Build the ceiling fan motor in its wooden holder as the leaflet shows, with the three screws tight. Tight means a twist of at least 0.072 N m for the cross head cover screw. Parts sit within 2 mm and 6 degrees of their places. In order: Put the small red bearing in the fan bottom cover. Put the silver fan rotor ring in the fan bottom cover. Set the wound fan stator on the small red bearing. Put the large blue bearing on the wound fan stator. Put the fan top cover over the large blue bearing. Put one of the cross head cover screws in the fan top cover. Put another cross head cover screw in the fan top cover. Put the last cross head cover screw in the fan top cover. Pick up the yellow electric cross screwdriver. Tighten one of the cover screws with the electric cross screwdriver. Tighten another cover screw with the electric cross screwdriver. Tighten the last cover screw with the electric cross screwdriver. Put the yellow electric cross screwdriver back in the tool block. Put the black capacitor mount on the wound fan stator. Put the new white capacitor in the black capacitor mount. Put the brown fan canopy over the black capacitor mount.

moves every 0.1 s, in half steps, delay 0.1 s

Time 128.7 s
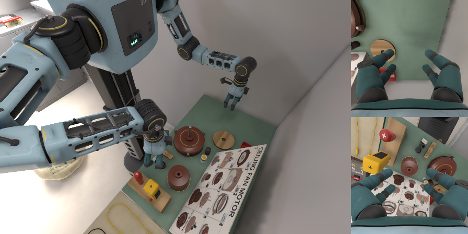C553 R479635307501600501523499597060t519461621i519538620m481538620r481462620e417555275 L569660392500600500559500580060t518538631i519461631m481462631r481538631e513611443

R467510379498564500500
R474518413498548500500
R485518448498530500500
R491512478498516502500
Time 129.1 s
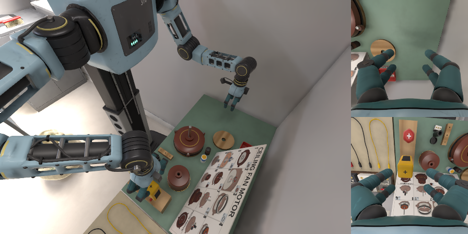C553 R474638287501600501556499583060t519461621i519538620m481538620r481462620e404553279 L569660392500600500559500580060t518538631i519461631m481462631r481538631e513611443

hold
hold
hold
hold
hold
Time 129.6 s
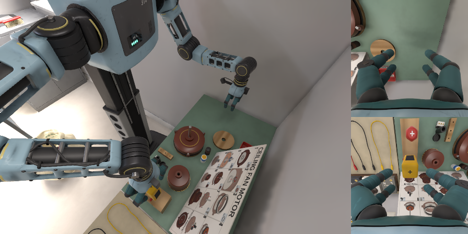C553 R473639285500600500559500580060t519461621i519538620m481538620r481462620e403553279 L569660392500600500559500580060t518538631i519461631m481462631r481538631e513611443

R500498504
hold
hold
R498498504
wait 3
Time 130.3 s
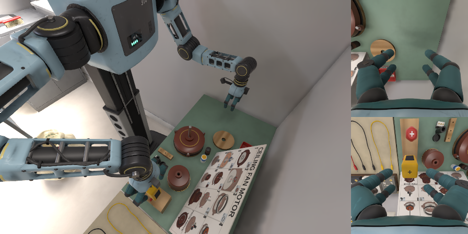C553 R473639285500600500559500580060t519461621i519538620m481538620r481462620e403553279 L569660392500600500559500580060t518538631i519461631m481462631r481538631e513611443

Rt500496503i500504504m500504504r500496504
Rt500487508i500513509m500513509r500487509
Rt500481510i500520511m500520511r500480511
Rt500481507i500522507m500523507r500478507
Rt500488504i500514504m500514504r500487504
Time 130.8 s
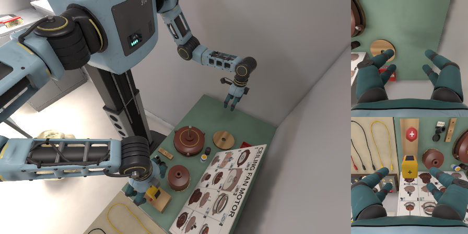C553 R473639285500600500559500580084t519449628i519549628m481549628r481450628e403553279 L569660392500600500559500580060t518538631i519461631m481462631r481538631e513611443

Rt500492500i500509500m500510500r500491500
Rm500504500
Rr500497500
R500502504t500505500i500494500m500493500r500506500
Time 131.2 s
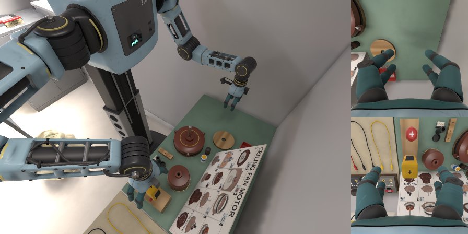C553 R473639285500600500559500580112t519435631i519565631m481566631r481435631e403553279 L569660392500600500559500580060t518538631i519461631m481462631r481538631e513611443

R500512504t500513500i500488500m500488500r500513500
R500524504t500513500i500488500m500488500r500512500
R498532502t500512500i500489500m500489500r500511500
R500538502500498498500t500512500i500489500m500489500r500511500
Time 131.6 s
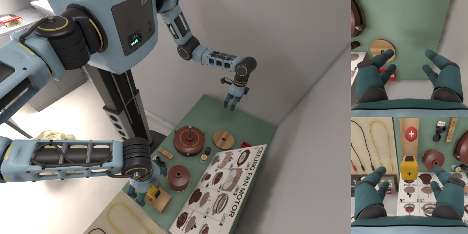C553 R474641285500600500559500581090t519447631i519554631m481554631r481446631e404554278 L569660392500600500559500580060t518538631i519461631m481462631r481538631e513611443

R498542504t500512500i500488500m500489500r500511500
R498544504t500512500i500489500m500489500r500511500
R498544502t500505500i500489500m500489500r500511500
R500546502t500505500i500496500m500496500r500504500
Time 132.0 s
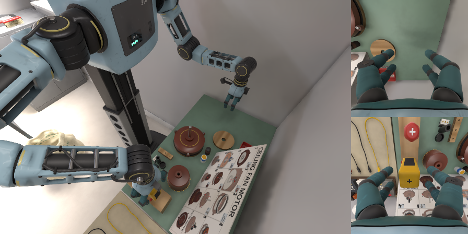C553 R474649285500600500559500581064t519462631i519541631m481542631r481458631e407555277 L569660392500600500559500580060t518538631i519461631m481462631r481538631e513612443

R500546502i500495500m500495500r500504500
R498544502r500503500e532508491
R498540504t500505499i500491499m500491499r500509499
R500536502t500502500i500498500m500498500r500502500
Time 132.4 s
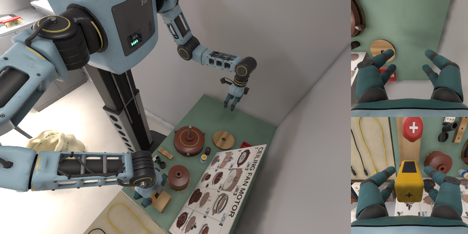C553 R474658285500600500559499581055t519465631i519536631m481537631r481463631e412557276 L569660392500600500559500580060t518538631i519461631m481462631r481538631e513612443

R498530502t500499500
R498524502r500498500
R498520502i500502500
R500516504
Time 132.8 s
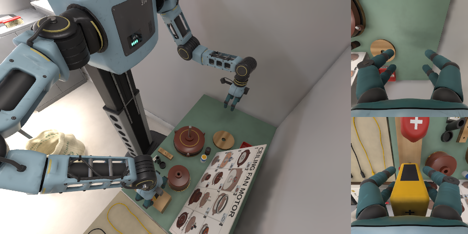C553 R474663285500600500559500581053t519465631i519534631m481535631r481465631e416558275 L569660392500600500559500580060t518538631i519461631m481462631r481538631e513612443

hold
hold
hold
Rt500505500i500495500m500495500r500505500
R498498502498502500500
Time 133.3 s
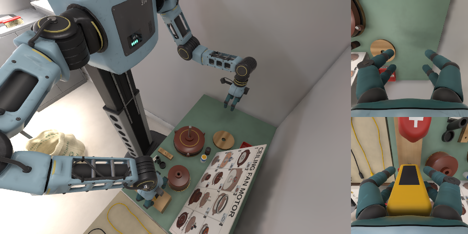C553 R474665285500600500559500581054t519465631i519535631m481535631r481465631e417559275 L569660392500600500559500580060t518538631i519461631m481462631r481538631e513612443

Rt500505500i500495500m500495500r500505500
R498498504t500505500i500495500m500495500r500505500
Rt500505500i500495500m500495500r500505500
Rt500505500i500495500m500494500r500505500
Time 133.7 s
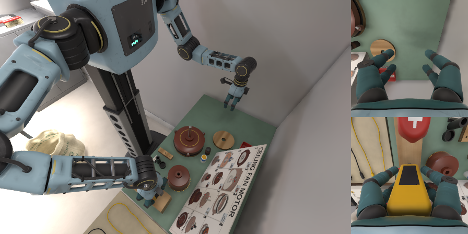C553 R474665286500600500559500581042t519471631i519529631m481529631r481471631e417559275 L569660392500600500559500580060t518538631i519461631m481462631r481538631e513612443

Rt500499500i500499500m500499500r500502500
R498496502t500510497i500484495m500483495r500516495
R498480502t500521492i500468487m500468486r500531487
R498460502t500529488i500458478m500457477r500542478
R498442504m500459478
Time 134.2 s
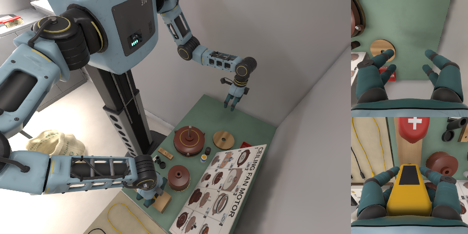C553 R474663285500600500559500580036t519474630i519526631m481526631r481475631e417558275 L569661392500600500559500580060t518538631i519461631m481462631r481538631e513612443

R498434504r500540479
R500430504t500521493i500466485m500466485r500532486
R500432506
R508440516t499524491i500462482m500463482r500536483
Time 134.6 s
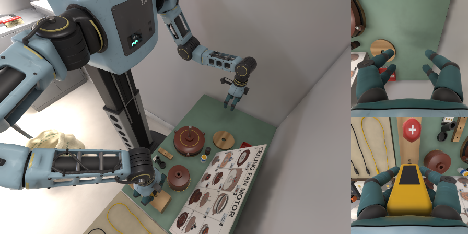C553 R473652286501600499559500581035t519475630i519526631m481526631r481475631e410556277 L569660392500600500559500580060t518538631i519461631m481462631r481538631e513612443

R521450530t499527489i500459478m500459478r500540479
R545462561
R566470591
R581478612i500459479e618506479
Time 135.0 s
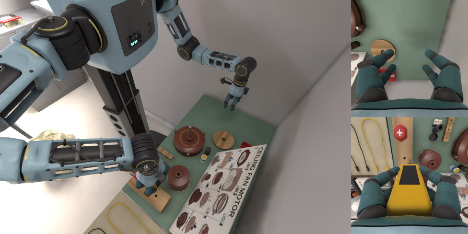C553 R478644292500600499559500581035t519475630i519526631m481525631r481475631e410555277 L569660392500600500559500580060t518538631i519461631m481462631r481538631e513612443

R587484622e638508487
R589490624e650506499
R589494626
R589496626
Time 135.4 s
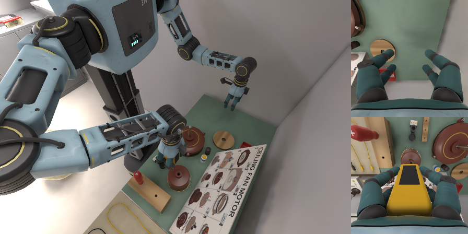C553 R494642313500600499559501580035t519475630i519526631m481525631r481475631e433556274 L569660392500600500559500580060t518538631i519461631m481462631r481538631e513612443

R589498626
R589502626
R589504626e632522573
R589510626e622524585
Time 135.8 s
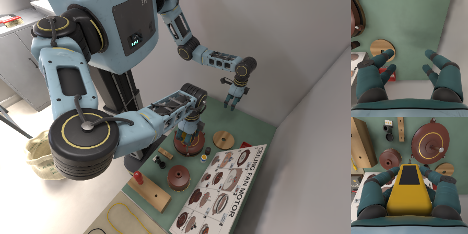C553 R510643334499600499559501581035t519475630i519526631m481525631r481475631e459560281 L569660392500600500559500580060t518538631i519461631m481462631r481538631e513612443

R589514626e610526596
R585522620e596532604
R579528610e578534604
R558532583502500498500e552532585
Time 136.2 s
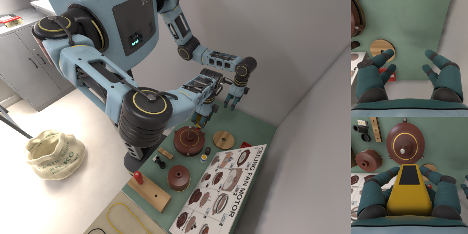C553 R526646356499600499559502581035t519475630i519526631m481525631r481475631e480565297 L569661392500600500559500580060t518538631i519461631m481462631r481538631e513612443

R535532553e529528559
R515524524e513518530
hold
R500502498
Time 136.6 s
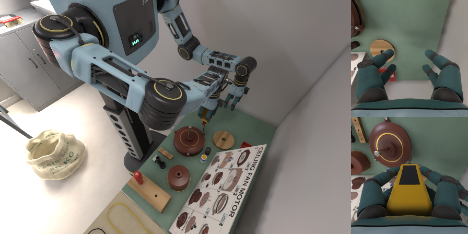C553 R533651365499600499559501581035t519475630i519526631m481525631r481475631e487570310 L569661392500600500559500580060t518538631i519461631m481462631r481538631e513612443

hold
hold
hold
hold
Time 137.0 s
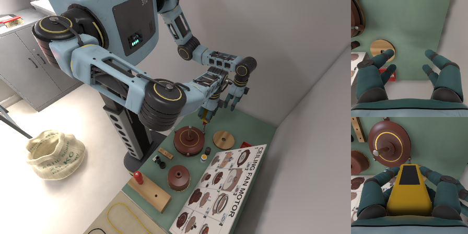C553 R533652365500600500559500581035t519475630i519526631m481525631r481475631e487570310 L569661392500600500559500580060t518538631i519461631m481462631r481538631e513612443

R496498498
R496498496
hold
hold
hold
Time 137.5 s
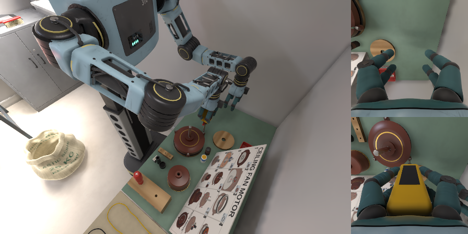C553 R533652365500600500559500581035t519475630i519526631m481525631r481475631e487570310 L569661392500600500559500580060t518538631i519461631m481462631r481538631e513612443

hold
R498500500
R500502500
R500504500
R500506500
R498506502
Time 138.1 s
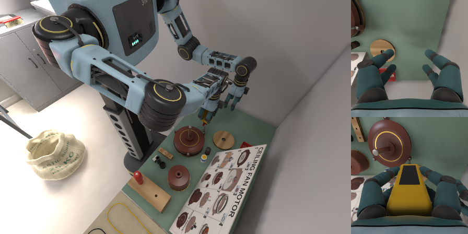C553 R533653365500600500559500581035t519475630i519526631m481525631r481475631e487570310 L569661392500600500559500580060t518538631i519461631m481462631r481538631e513612443

R496506502
R496502500
hold
hold
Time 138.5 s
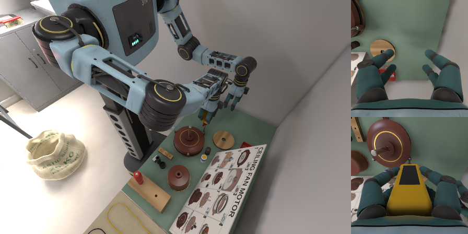C553 R533654365500600499559501581035t519475630i519526631m481525631r481475631e487571310 L569660392500600500559500580060t518538631i519461631m481462631r481538631e513612443

R498498500
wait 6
R498500500
R498502500
R498504500
hold
hold
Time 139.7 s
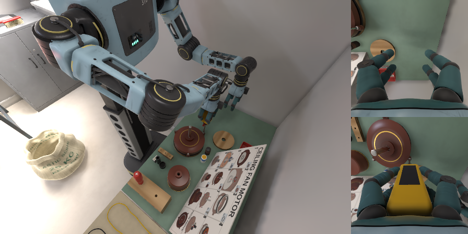C553 R533654365500600499559500581035t519475630i519526631m481525631r481475631e487571310 L569660392500600500559500580060t518538631i519461631m481462631r481538631e513612443

hold
hold
hold
hold
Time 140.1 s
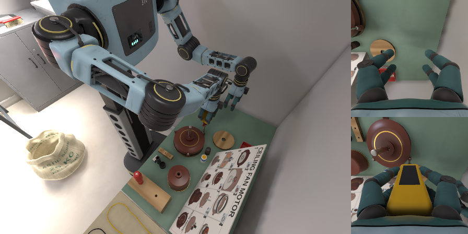C553 R533654365500600499559501581035t519475630i519526631m481525631r481475631e487571311 L569661392500600500559500580060t518538631i519461631m481462631r481538631e513612443

R496504500
hold
hold
hold
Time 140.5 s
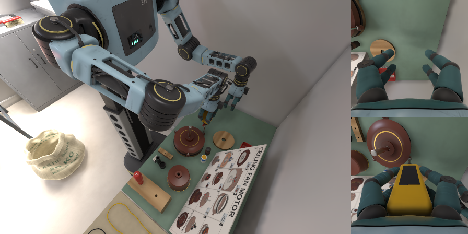C553 R533654365500600499559501581035t519475630i519526631m481525631r481475631e487571311 L569660392500600500559500580060t518538631i519461631m481462631r481538631e513612443

hold
hold
R498504500
R498504500500502500500
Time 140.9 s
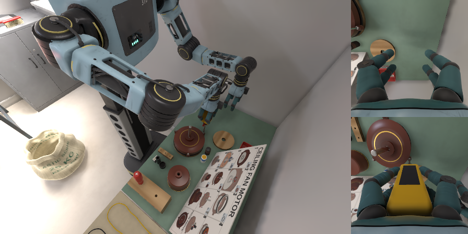C553 R533654365500600499559501581035t519475630i519526631m481525631r481475631e487571310 L569660392500600500559500580060t518538631i519461631m481462631r481538631e513612443

hold
hold
hold
hold
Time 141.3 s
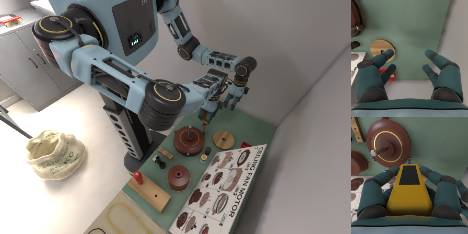C553 R533654365500600499560501580035t519475630i519526631m481525631r481475631e487571311 L569660392500600500559500580060t518538631i519461631m481462631r481538631e513612443

hold
R496504498
hold
hold
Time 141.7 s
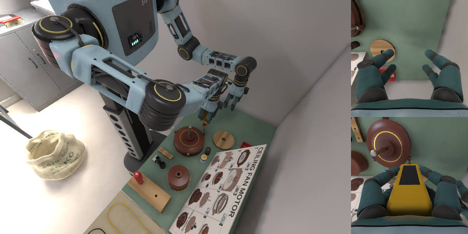C553 R533654365500600499560501580035t519475630i519526631m481525631r481475631e487571311 L569660392500600500559500580060t518538631i519461631m481462631r481538631e513612443

R498506500
R498504500
hold
hold
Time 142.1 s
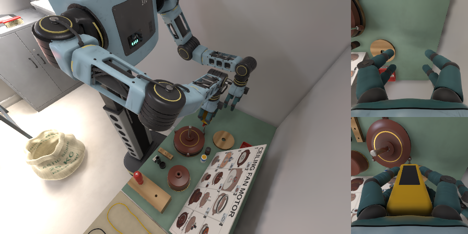C553 R533654365500600499560501580035t519475630i519526631m481525631r481475631e487571311 L569660392500600500559500580060t518538631i519461631m481462631r481538631e513612443

hold
R498506500502502500500
Rt500526490i500459478
R496504498
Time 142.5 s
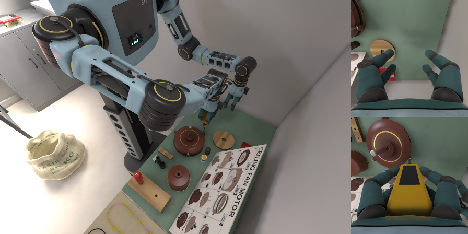C553 R533654365500600499560501580035t519475630i519526631m481525631r481475631e487571311 L569660392500600500559500580060t518538631i519461631m481462631r481538631e513612443

hold
hold
hold
hold
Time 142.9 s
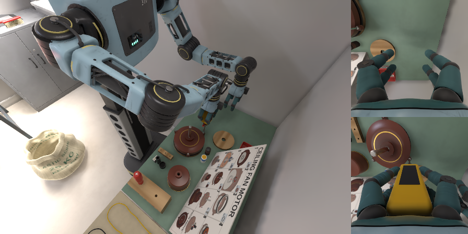C553 R533654365500600500560500580035t519475630i519526631m481525631r481475631e487571310 L569661392500600500559500580060t518538631i519461631m481462631r481538631e513612443

hold
R498504500
hold
hold
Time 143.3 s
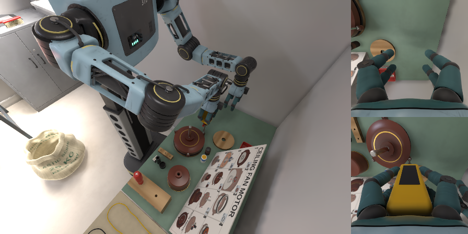C553 R533654365500600500560500580035t519475630i519526631m481525631r481475631e487571310 L569660392500600500559500580060t518538631i519461631m481462631r481538631e513612443

hold
R496506500
hold
R496504500
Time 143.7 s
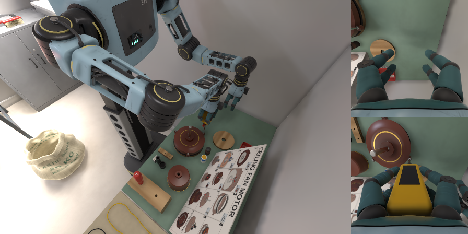C553 R533654365500600500560500580035t519475630i519526631m481525631r481475631e487571310 L569660392500600500559500580060t518538631i519461631m481462631r481538631e513612443

R498504500500502500500
hold
hold
R496504500
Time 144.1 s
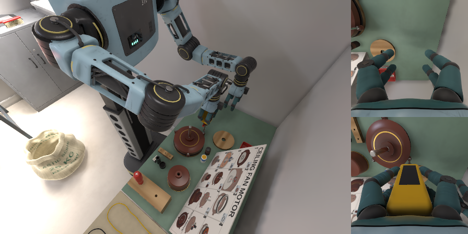C553 R533654365500600500561500579035t519475630i519526631m481525631r481475631e487572310 L569660392500600500559500580060t518538631i519461631m481462631r481538631e513612443

hold
hold
hold
R498506500
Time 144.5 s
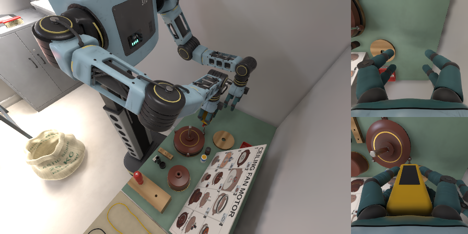C553 R533654365500600500561500579035t519475630i519526631m481525631r481475631e487572310 L569660392500600500559500580060t518538631i519461631m481462631r481538631e513612443

hold
R496504500
R496504500
hold
